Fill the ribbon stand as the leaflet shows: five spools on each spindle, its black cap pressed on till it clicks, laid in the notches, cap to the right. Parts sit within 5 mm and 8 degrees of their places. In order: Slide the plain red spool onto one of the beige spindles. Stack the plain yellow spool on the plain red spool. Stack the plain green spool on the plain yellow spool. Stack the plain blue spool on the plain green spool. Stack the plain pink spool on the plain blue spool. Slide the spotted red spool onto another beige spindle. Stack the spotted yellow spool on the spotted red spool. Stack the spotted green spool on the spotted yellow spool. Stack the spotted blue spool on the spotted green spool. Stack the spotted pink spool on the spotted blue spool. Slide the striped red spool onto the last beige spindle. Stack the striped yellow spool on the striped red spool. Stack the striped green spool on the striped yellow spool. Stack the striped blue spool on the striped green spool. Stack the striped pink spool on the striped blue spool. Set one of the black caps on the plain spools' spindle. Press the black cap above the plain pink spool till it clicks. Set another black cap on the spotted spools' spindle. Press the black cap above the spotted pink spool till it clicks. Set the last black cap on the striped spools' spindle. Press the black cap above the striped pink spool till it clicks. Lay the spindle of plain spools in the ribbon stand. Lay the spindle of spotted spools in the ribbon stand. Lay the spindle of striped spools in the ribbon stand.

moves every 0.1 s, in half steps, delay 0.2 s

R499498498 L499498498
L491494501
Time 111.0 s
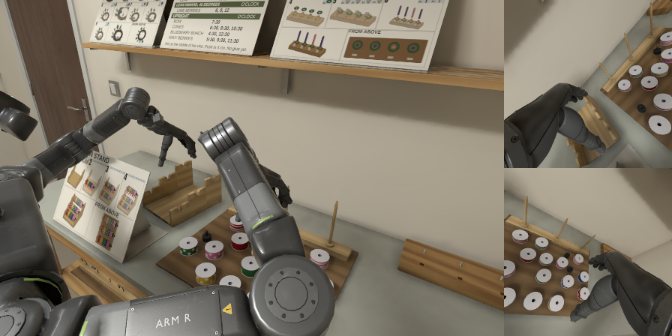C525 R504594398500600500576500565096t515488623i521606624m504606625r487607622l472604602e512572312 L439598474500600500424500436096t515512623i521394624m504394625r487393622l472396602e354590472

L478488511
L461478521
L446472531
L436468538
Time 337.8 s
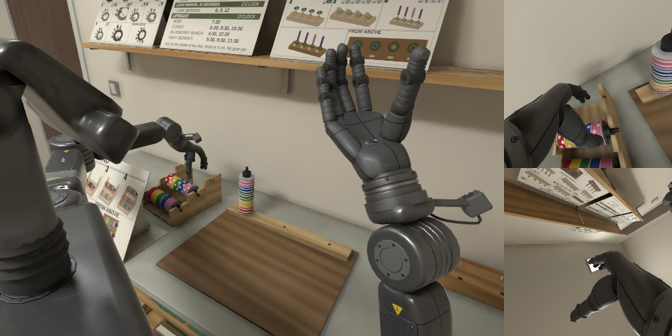C525 R534504340489401502472505596096t515488623i521606624m504606625r487607622l472604602e547621282 L447625508509600498460502408080t515501624i524406626m506405626r490460563l478461559e381575428

L534492469507474471500
L535494467508474469500
L535494467507474468500
L535496467507474468500
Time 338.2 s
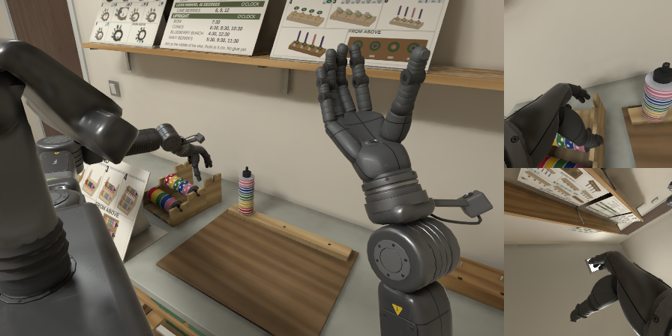C525 R534504340489401502472505596096t515488623i521606624m504606625r487607622l472604602e547621282 L455623503530595506479513403080t515501624i524406625m506405626r490460566l478461560e376576425

L534500466507474468500
L534504466505474469500
L536506465505474469500
L536508465508474469500
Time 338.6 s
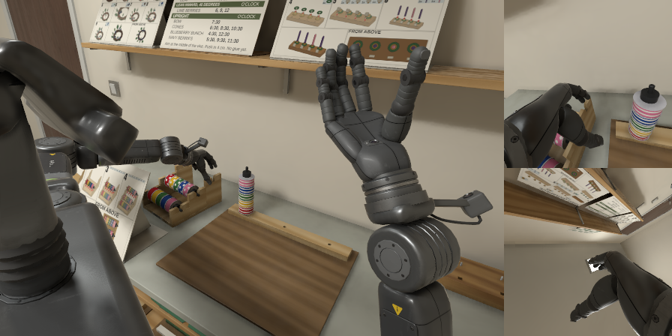C525 R534504340489401502472505596096t515488623i521606624m504606625r487607622l472604602e547621282 L463622497547586518500521402080t515501624i524406625m506405626r490460566l479461560e373576423

L536510465508474469500
L533514464507474468500
L533516464507474468500
L530518464507474468500e543508523
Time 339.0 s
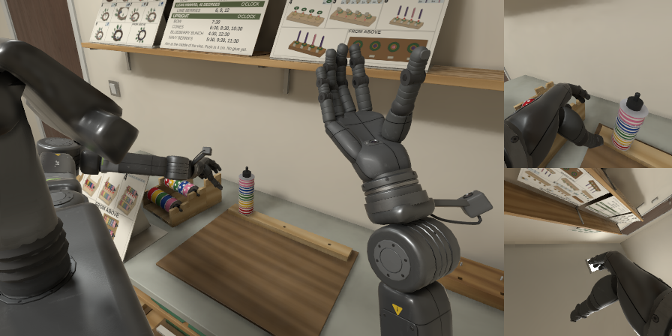C525 R534504340489401502472505596096t515488623i521606624m504606625r487607622l472604602e547621282 L470624491560573532523523405080t515501624i524406625m506405626r490460566l479461560e376577425

L530522464507474468500
L528520465508476469500
L524520472506480476500e540536513
L518514485504486483500e521552503
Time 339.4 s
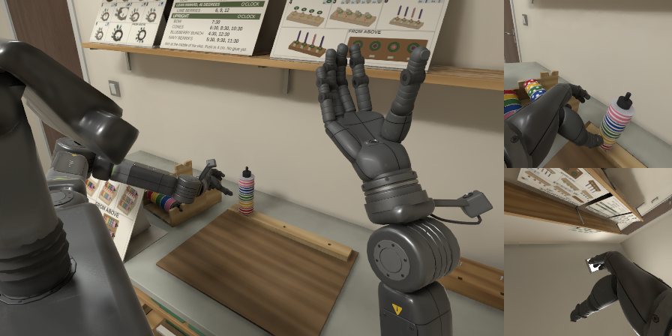C525 R534504340489401502472505596096t515488623i521606624m504606625r487607622l472604602e547621282 L477627485567557547544520412080t515501624i524406625m506405626r490460566l479461560e384579429

L511514491501488489500e509562495
L509512492501490489500e509560492
L511510491504490489500e511558491
L520516496506486482500e522578486
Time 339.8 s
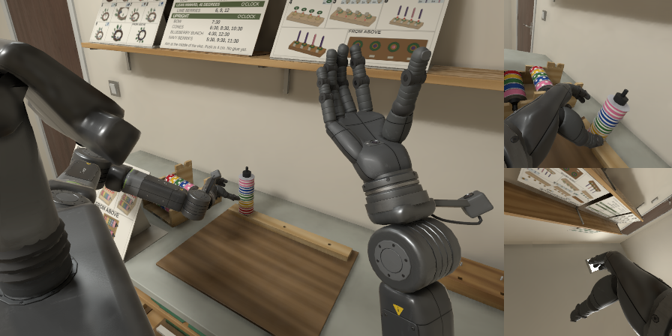C525 R535504340489401502472505596096t515488623i521606624m504606625r487607622l472604602e548620282 L481631481568546556556516419080t515501624i524406625m506405626r490460566l479461560e390588430

L528524505506480476500e536608475
L530530514507476471500e547628460
L528528521508474469500e555628448
L521520519508478475500e552602450
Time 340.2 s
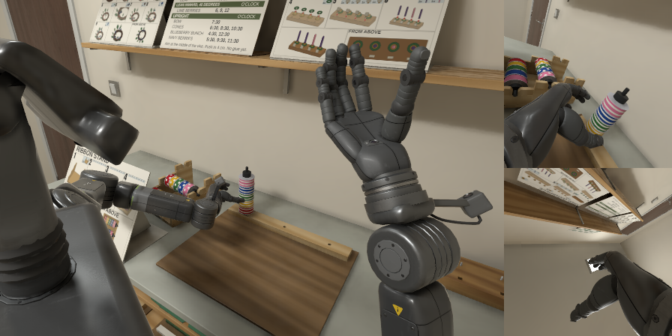C525 R534504340489401502472505596096t515488623i521606624m504606625r487607622l472604602e548620282 L485634481567537564565511425080t515501624i524406625m506405626r490460566l479461560e394604427

L513514512504484483500e542570459
L508504506502492490500e525540474
L504500502502496493500e514522483
hold
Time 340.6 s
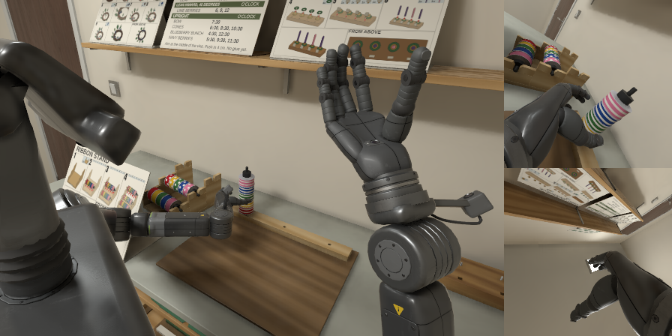C525 R535504340489401502472505596096t515488623i521606624m504606625r487607622l472604602e548620282 L489639486562523575577502436080t515501624i524406625m506405626r490460566l479461560e404625418

hold
hold
L512500514t500497500i500503500m500503500e518514493
L523504527t500491500i500509500m500509500e535522486
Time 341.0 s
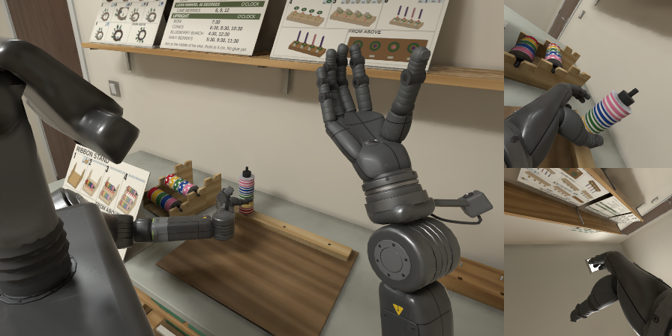C525 R534504340489401502472505596096t515488623i521606624m504606625r487607622l472604602e547620282 L489639487561521576578500438080t515501624i524406625m506405626r490460566l479461560e406628416

L529506531t500489500i500512500m500512500e543526482
L523504525t500489500i500511500m500512500e537520485
L513502512t500498500i500501500m500501500e522514489
Lt500487499i499506500m500506499r500500498l500500499
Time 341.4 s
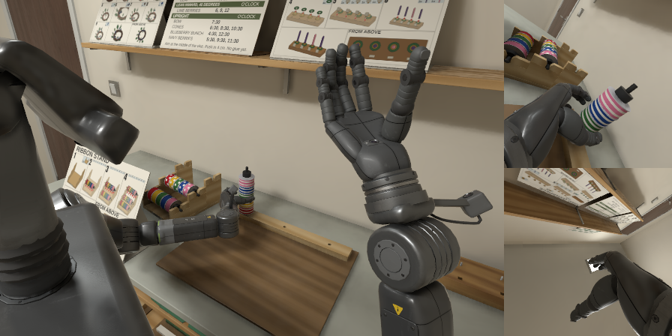C525 R534504340489401502472505596096t515488623i521606624m504606625r487607622l472604602e547620282 L493641491561521576578500437065t515493625i524414626m506413626r490460566l479461560e411631413

Lt501476496i499512498m500511497r500500497l501500497
Lt502467493i499517498m499517496
Lt502471494i499515498m499514497r500500497
Lt502473495i499516498m499515497r500500497l501500498
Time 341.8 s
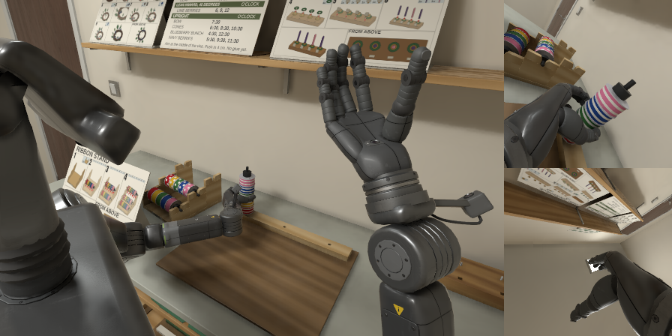C525 R535504340489401502472505596096t515488623i521606624m504606625r487607622l472604602e547620282 L495641493561521576578500437053t515487624i523419626m507418625r490460564l479461558e414633412

L499490498t501477496i499514499m500513498l500500498
L499484498t501480497i499512499m500511498r500500497l500500498e503506495
L499480498t501483497i499510499m500509498l500500498e504510492
L499482496t501485498i500508499m500508498r500499497l500499498e505510490
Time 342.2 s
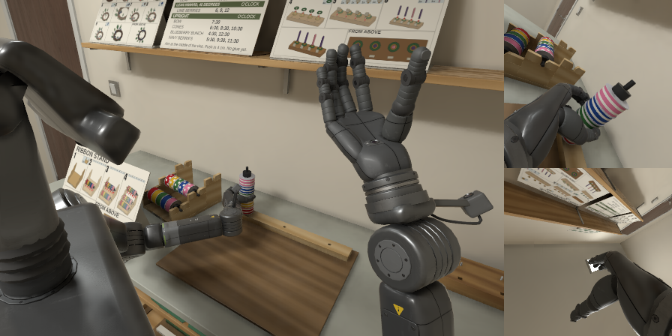C525 R535504340489401502472505596096t515488623i521606624m504606625r487607622l472604602e547620282 L495641493561521576578500437053t515487624i523419626m506419625r490460561l479461555e414633412

L499484496t501487498m500507498l500499498
Li500507499m500506499l500499498
Lt502487499r500499499
L500496497t502486499l500499499
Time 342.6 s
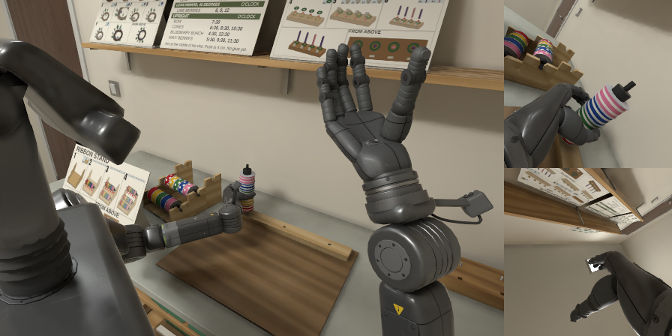C525 R535504340489401502472505596096t515488623i521606624m504606625r487607622l472604602e548620282 L495638493561521576578500437053t515488624i524420625m506419625r490459558l479460553e414635411

Lt502485499m500507499r499499499l500499499
L500486497r499499499
L500470497t502484498i499508499e506508492
L495448494501500502500r500498499e502506493
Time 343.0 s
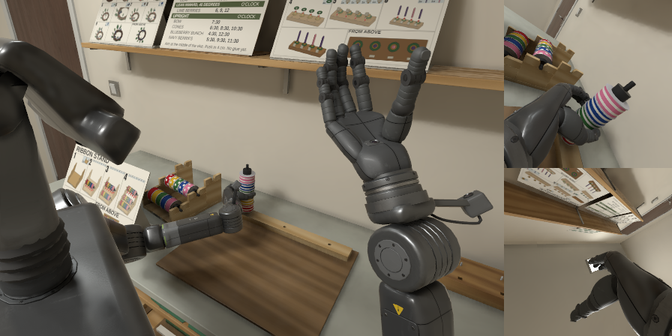C525 R535504340489401502472505596096t515488623i521606624m504606625r487607622l472604602e547620282 L495638493561521576578500437053t515488624i524420625m507419625r490458557l478458551e414635411

L488432486501502504500
L478428480500508513500
L469440476498518523500
L461452478499524530500
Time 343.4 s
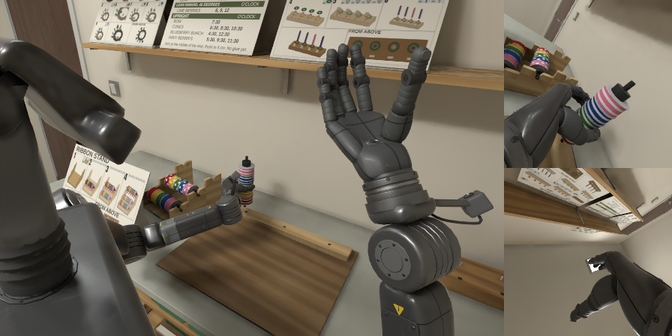C525 R535504340489401502472505596096t515488623i521606624m504606625r487607622l472604602e547620282 L493628492562522576577502437053t515488624i523419625m507419625r490457556l478458551e414635410

L456454482499526533500e414444531
L454458489500524534500e412430532
L453458498498524535500
L453464506497526534500
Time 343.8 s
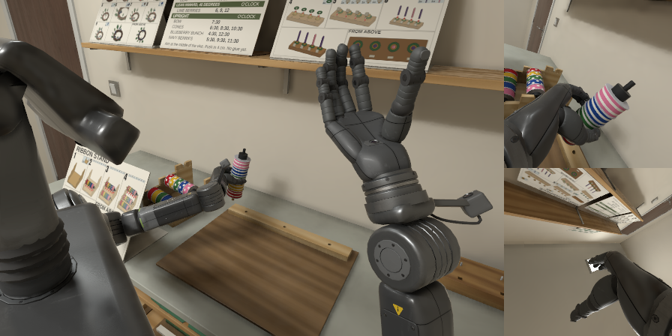C525 R534504340489401502472505596096t515488623i521606624m504606625r487607622l472604602e547620282 L486619488567536565564516425053t515488624i523419625m507419625r490457556l478458551e400627415

L453468516499526533500
L453474524499526533500
L455478533497524534500
L459480538497524534500e455352515
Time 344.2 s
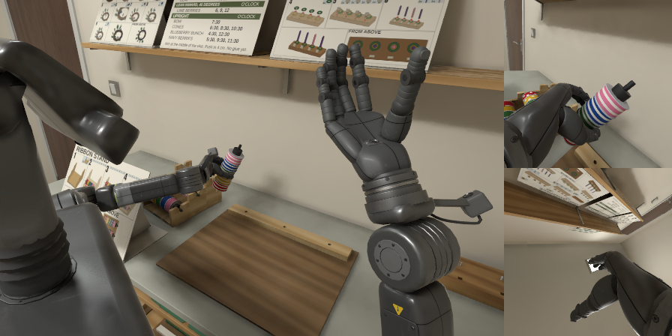C525 R534504340489401502472505596096t515488623i521606624m504606625r487607622l472604602e548620282 L476613490566553553545528415053t515488624i523420625m507419625r490457556l478458551e383610420

L464486538499524533500e476314515
Re495502507 L467486541499524533500e499312508
L467490544499524533500e520352502
L466492547497524534500
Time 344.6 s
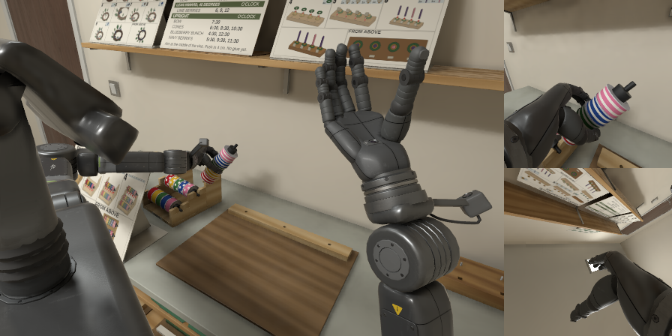C525 R534504340489401502472505596096t515488623i521606624m504606625r487607622l472604602e548620281 L467612497560569541522535409053t515488624i523420625m507419625r490457556l478458551e373580423

L466494550497524534500
L469492550500524534500t502485499
L472496550500524534500
L473496549499524533500
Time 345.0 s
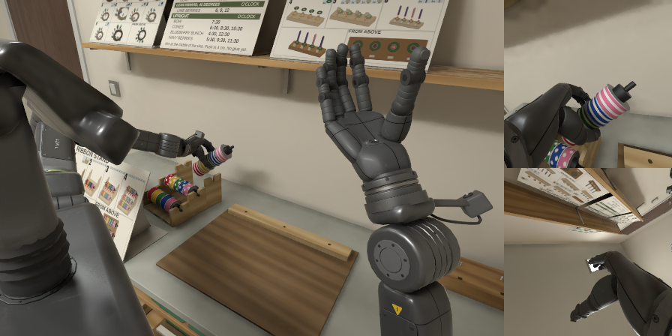C525 R534504340489401502472505596096t515488623i521606624m504606625r487607622l472604602e547621282 L460611507549582530498535406053t515488624i523420625m507419625r490457556l478458551e378555423

L475494548499524533500
L475496548498526535500
L475498548498526535500
L476502546499524533500
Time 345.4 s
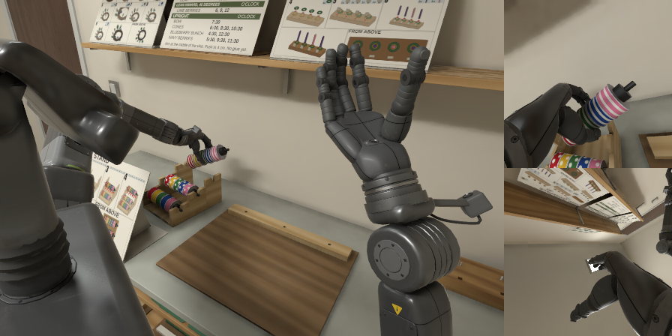C525 R534504340490401502472505596096t515488623i521606624m504606625r487607622l472604602e547621282 L454612517533592522474531409053t516488625i523420625m507420625r490457556l478458551e396539424

L472508545499524533500t501484498
L470516539499524533500
L469524531499524533500
L475526523500520528500
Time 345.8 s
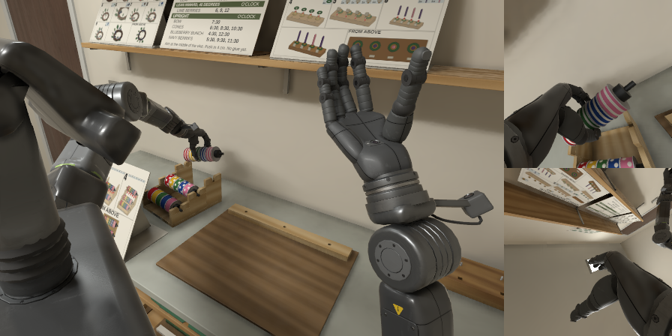C525 R535504340490401502472505596096t515488623i521606624m504606625r487607622l472604602e547621282 L448614527513598516451521415053t516488625i523420625m507420625r490457556l478458551e417541428

L482522515501516523500
L490512506502510514500
L494504500
hold
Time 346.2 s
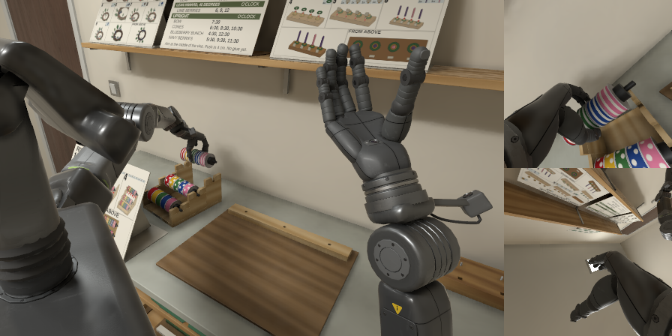C525 R534504340489401502472505596096t515488623i521606624m504606625r487607622l472604602e547621282 L443620532497599515437509423053t516488625i523420625m507420625r490457556l478458551e422554433

hold
L499494496500500500500
hold
hold
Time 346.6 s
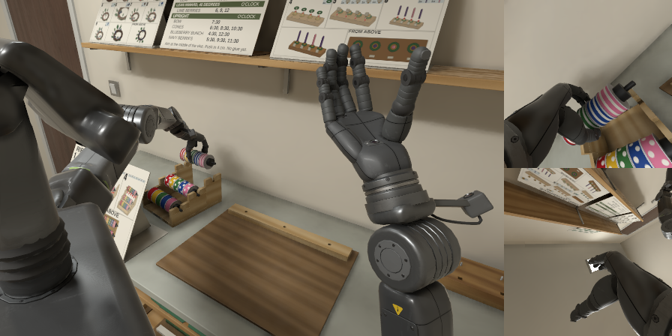C525 R534504340489401502472505596096t515488623i521606624m504606625r487607622l472604602e547621282 L443620532496599515436509423053t516488625i523420625m507420625r490457556l478458551e423555433

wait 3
Lt500485498
hold
hold
L497504497506500495500
L496516495512500487500
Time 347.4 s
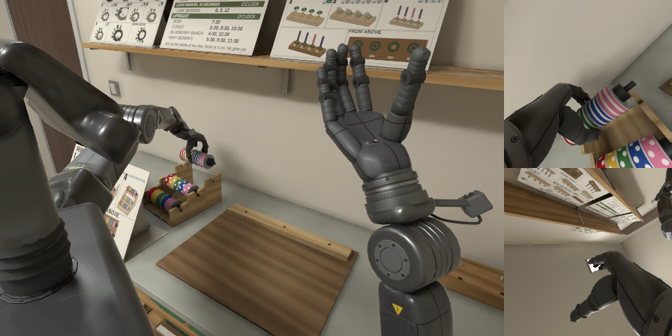C525 R534504340489401502472505596096t515488623i521606624m504606625r487607622l472604602e547621282 L443620532495599515436509423053t516488625i523420625m507420625r490457556l478458551e423555433

L492524494517500483500
L494524492518500485500
L496520493512500490500
L500516494506500495500
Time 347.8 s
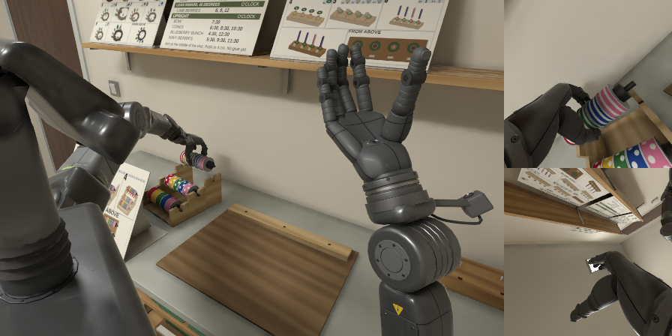C525 R535504340489401502472505596096t515488623i521606624m504606625r487607622l472604602e547621282 L442624532504597523438521425053t516488624i523420625m507420625r490457556l478458551e417553433

L502516496
L500518497
L497516500
L493512501t500485498i500507499m499507498
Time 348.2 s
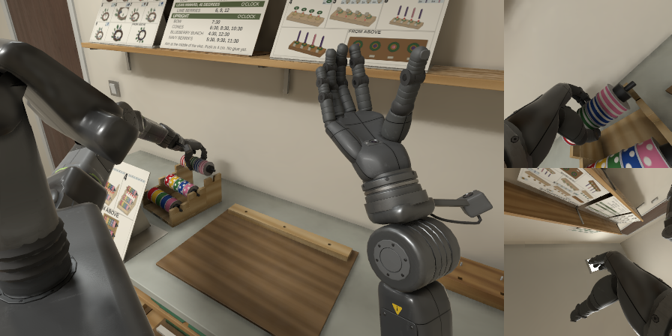C525 R534504340489401502472505596096t515488623i521606624m504606625r487607622l472604602e547621282 L443629532507596528438526426053t516488624i523420625m507420625r490457556l478458551e411555433

L494512500501500502500
L497514497504500505500
L502518496505500506500
L502520493506500508500
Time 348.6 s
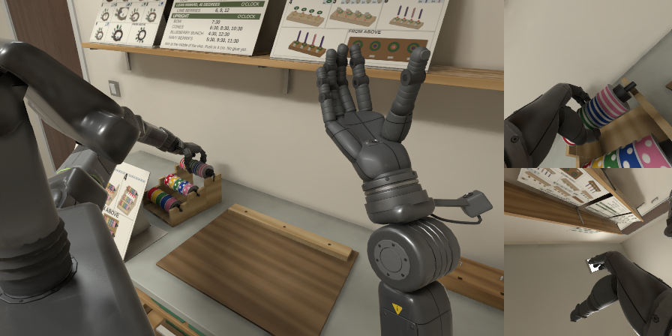C525 R534504340489401502472505596096t515488623i521606624m504606625r487607622l472604602e547621282 L442632533506596528438526426053t515488624i524420625m506420625r490457556l478458551e411558434

L502520493t500483498i500507500m500507499
L500514494504500502500
L499508496
hold
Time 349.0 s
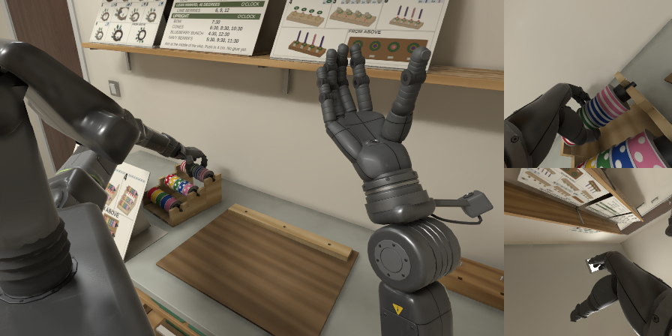C525 R535504340489401502472505596096t515488623i521606624m504606625r487607622l472604602e547621282 L442637533502595531437525427053t515488624i524420625m506420625r490457556l478458551e410560434

hold
L500496497t502485498
hold
hold
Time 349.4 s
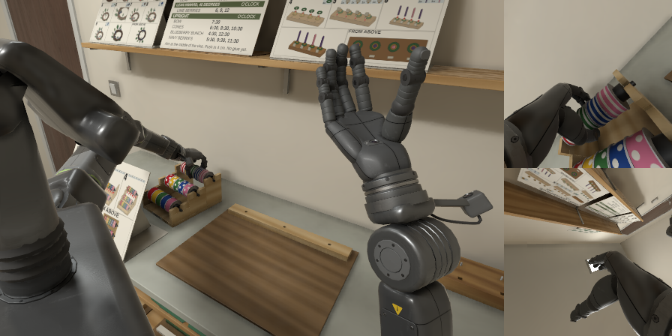C525 R534504340489401502472505596096t515488623i521606624m504606625r487607622l472604602e547621282 L442638533502595532437526427053t514488624i524420625m506419625r490457556l478458551e409561434

hold
L500498497t500491499i500505499m500504499
L500494494t500498500i500501500m500501500
L499474490t500501500i500499500m500499500
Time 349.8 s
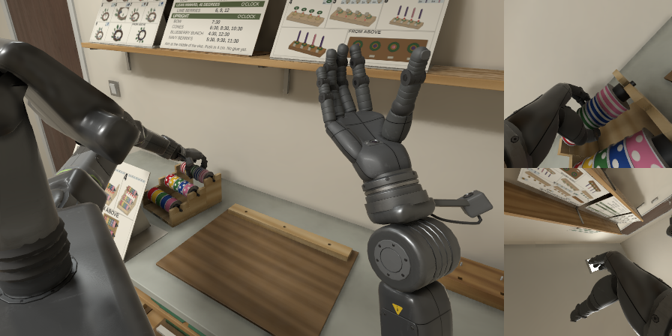C525 R534504340489401502472505596096t515488623i521606624m504606625r487607622l472604602e547621282 L442638533502595532437526427053t515488624i524419626m506419625r490457556l478458551e409561434

L498448486t500501500i500498500m500498500
L496416477t500502500i500498500m500498500
L490394469t500502500i500497500m500497500
L480386467t500507500i500492500m500492500r500501502l500501501
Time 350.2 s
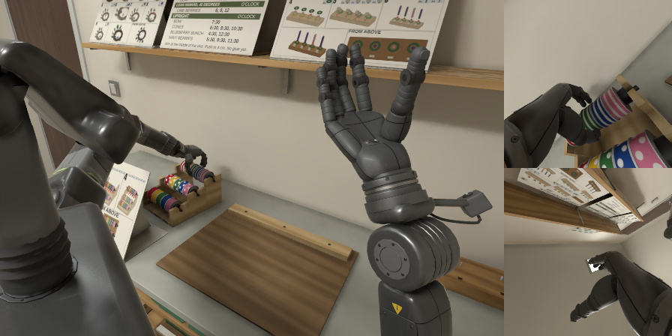C525 R534504340489401502472505596096t515488623i521606624m504606625r487607622l472604602e547621282 L442632531502595532437526427057t515490624i524418625m507418625r490457556l478458551e408557433

L474392469t500510500i500489500m500489500r500502506l501502505
L477416475r500502504l500502504
L481442484r500502506l501501506
L489470491r500501505
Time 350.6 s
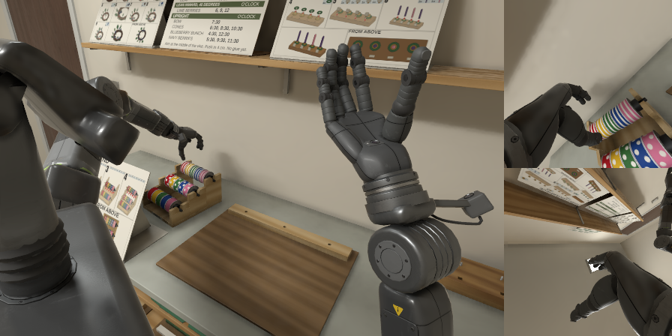C525 R534504340489401502472504596096t515488623i521606624m504606625r487607622l472604602e547621282 L438611526503595533437527427074t515498624i524408626m507408625r490458559l478460554e405539426

Lr500501505l501500504
Li499500500r500500502
Lr500500501
hold
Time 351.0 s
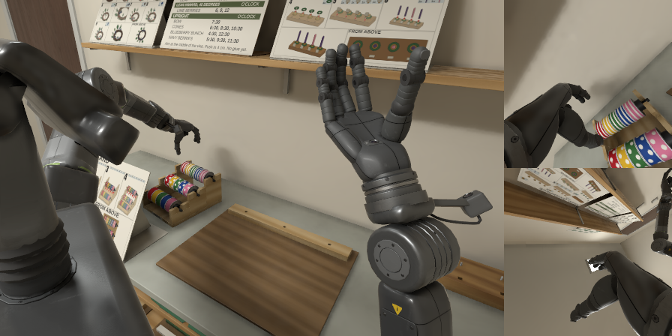C525 R534504340489401502472505596096t515488623i521606624m504606625r487607622l472604602e547621282 L436606524502595532437526427080t515501624i524406625m507406625r490460565l479461559e405534423

hold
hold
L500496497
hold
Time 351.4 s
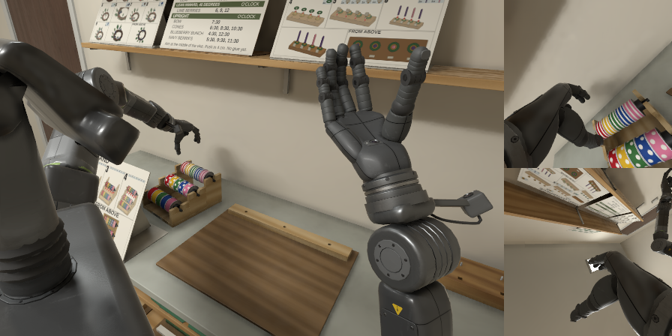C525 R534504340489401502472505596096t515488623i521606624m504606625r487607622l472604602e547621282 L437606524502595532437526427080t515501624i523406625m507406625r490460566l479461560e405534423

hold
hold
hold
hold
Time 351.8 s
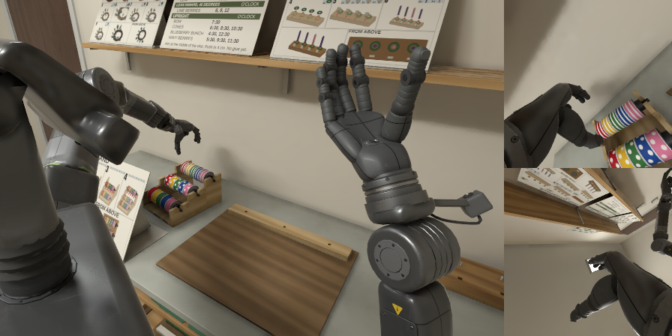C525 R534504340489401502472505596096t515488623i521606624m504606625r487607622l472604602e547621282 L437606524502595532437526427080t515501624i523406625m507406625r490460566l479461560e405534423

hold
hold
hold
hold
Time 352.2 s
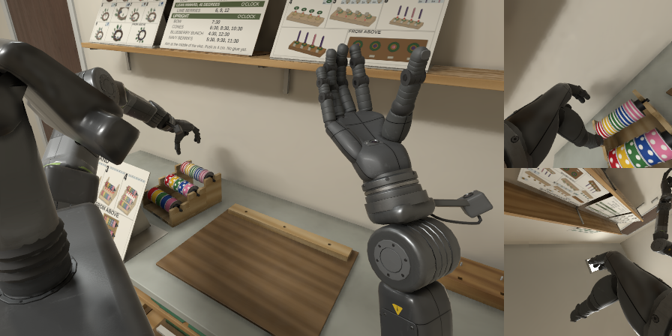C525 R534504340489401502472505596096t515488623i521606624m504606625r487607622l472604602e547621282 L437606524502595532437526427080t515501624i523406625m507406625r490460566l479461560e405534423

done
